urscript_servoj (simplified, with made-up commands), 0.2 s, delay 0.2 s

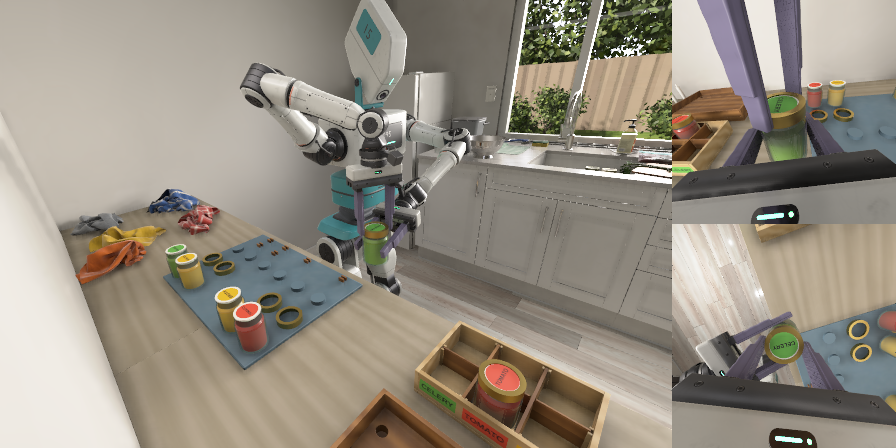R joints -13 132 11 114 -53 70 52, 381 -357 1076, 0 0 -100, -44 -90 0, 67. L joints 87 -14 -113 78 -33 -11 -52, 385 -379 1024, 12 -96 -26, -99 -13 1, 69. Torso joints 403. Base. Camera 842 -915 1419, -67 61 -42, 70 72 -7
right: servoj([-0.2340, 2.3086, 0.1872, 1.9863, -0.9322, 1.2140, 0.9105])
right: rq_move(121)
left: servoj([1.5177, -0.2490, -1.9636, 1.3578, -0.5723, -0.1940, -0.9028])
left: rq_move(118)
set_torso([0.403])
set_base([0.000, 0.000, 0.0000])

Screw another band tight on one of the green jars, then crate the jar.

right: servoj([-0.2323, 2.3249, 0.1738, 1.9875, -0.9195, 1.1932, 1.6794])
right: rq_move(133)
left: servoj([1.5137, -0.2481, -1.9629, 1.3587, -0.5756, -0.1969, -0.9046])
left: rq_move(138)
set_torso([0.404])
